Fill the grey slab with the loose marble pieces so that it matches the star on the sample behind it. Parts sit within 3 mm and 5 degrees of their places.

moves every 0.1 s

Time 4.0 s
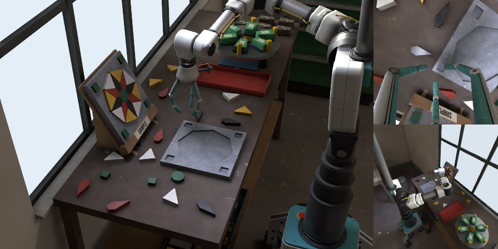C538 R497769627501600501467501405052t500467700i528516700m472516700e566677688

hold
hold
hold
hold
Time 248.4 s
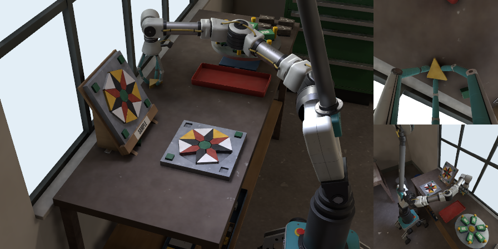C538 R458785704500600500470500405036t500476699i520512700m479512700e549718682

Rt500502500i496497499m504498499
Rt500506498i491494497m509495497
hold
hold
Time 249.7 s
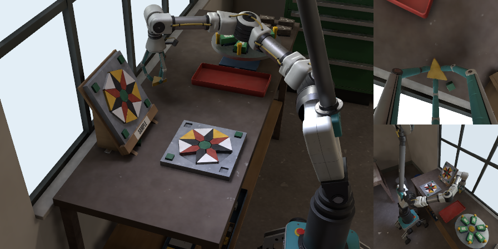C538 R465775690500600500454500411033t500476699i520511700m480511699e558711687

R535496429500523500500
R535498428499524499500
R535498429499524499500
R534499429499525499500e509492503
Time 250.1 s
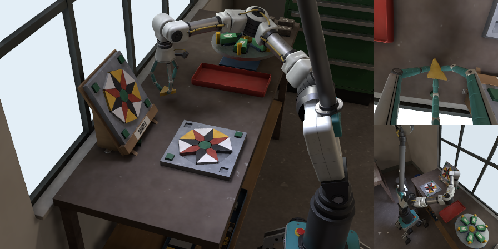C538 R475774668500600501434500425033t500476699i520511700m480511699e565708691

R533499428499525500500e504488499
R531498427499526500500
R528499426499526500500
R524499426499526499500
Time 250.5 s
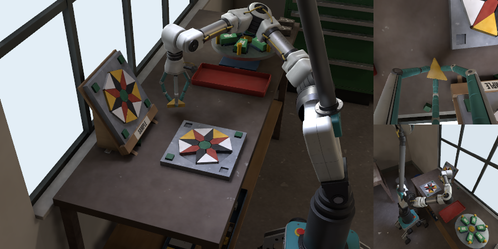C538 R485774645500600501416500446033t500476699i520511700m480511699e566704690

R520499425499526499500e482483480
R517498424500526499500e478481475
R515498423500526500500e475479470
R514499423500525500500e473481467
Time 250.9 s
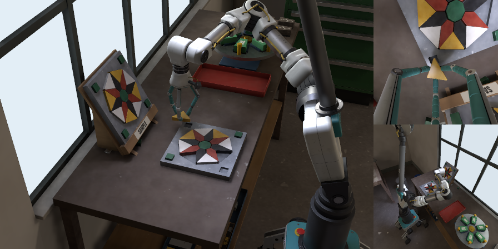C538 R491774622500600501404500472033t500476699i520511700m480511699e559698682

R512499423499524500500e472481463
R513499422499523500500e472480459
R512499423499523500500e473480456
R512498424499521500500
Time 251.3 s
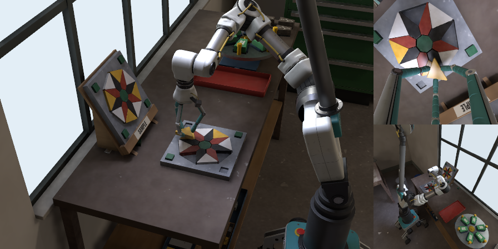C538 R495775598500600501400500497033t500476699i520511700m480511699e551690669

R511499432499519500500
R510502442500515500500
R508504457500512500500
R506505470500508500500
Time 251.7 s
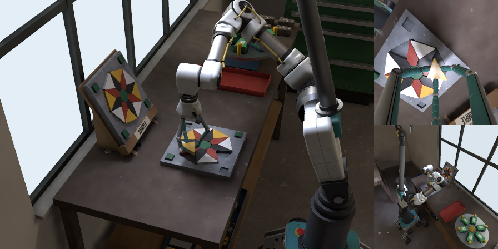C538 R498775578501600501401500515033t500476699i520511700m480511699e544686656

R503504482
R502503491499502500500
hold
Ri490495497
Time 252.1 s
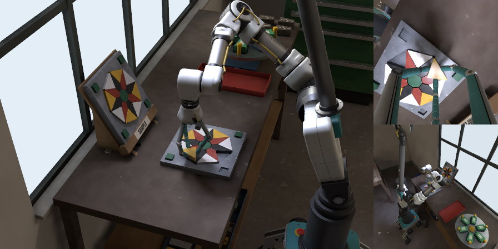C538 R499777574501600500402501519033t500476699i520511700m480511699e542686653

hold
hold
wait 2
R499499500
hold
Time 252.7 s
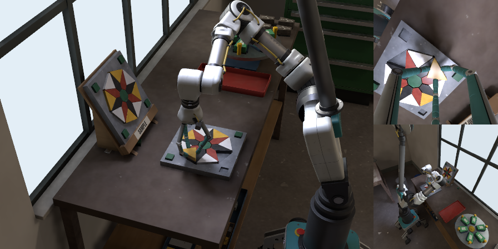C538 R499777574501600500402501519033t500477699i519511700m480511699e542686653

hold
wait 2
R501499498
R501500498e500500500
R501502498e500499499
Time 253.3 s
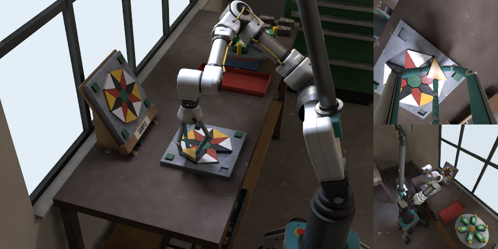C538 R498777574501600500402501519033t500477699i519511700m480511699e542686653

R501503499e500500500
R502504499e499502501
R502504500
R502504500
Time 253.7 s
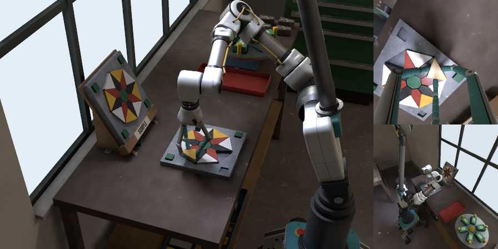C538 R499779574501600500402501519033t500477699i519511700m480511699e542686652

hold
R501501500
hold
hold
R501499499
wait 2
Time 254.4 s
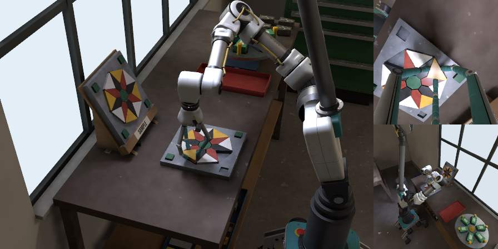C538 R499779575501600500402501519033t500477699i519511700m480511699e542686653

R501499499t500503499i495497498m504498499
Rt500499500i500500501m500500501
Ri501500500m499500500
Rt500498500i501501500m499501500
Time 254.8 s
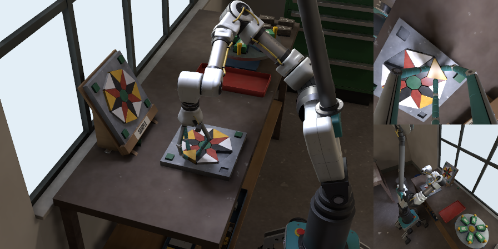C538 R499779575501600500402501519036t500475699i521512700m478512700e542686653

Rt500498500i502501499m498501499
Rt500497500i504503500m497502500
hold
Ri502501500
hold
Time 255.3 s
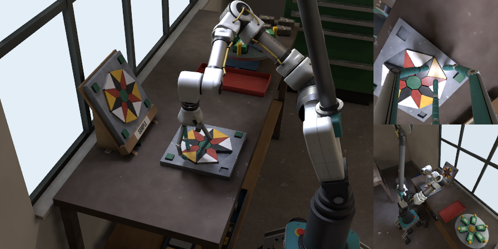C538 R499779575501600500402501519043t500472699i524514700m476514700e542686653

hold
R501491500t500498501i502501500m498501500
R500483503
R497476514500501501500m499501500
R493475529500502501500
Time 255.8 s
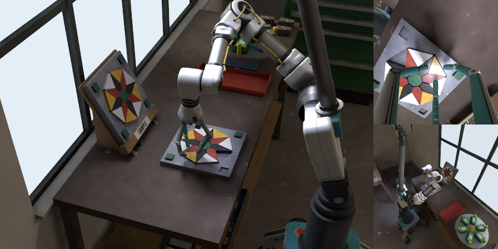C538 R499776576500600500402500519047t500470700i526515700m474514700e544685654

R489480547500503500500
R485487560500504500500e521508537
R483493568501504500500e522512539
R482496571501505500500e523513538
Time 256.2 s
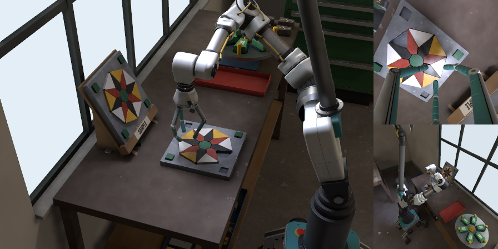C538 R494771593500600499403500523047t500470700i526515700m474515700e550687665

R482498572501505500500e521516536
R482499573501505500500e521515533
R483499573501505500500
R483499573501505500500
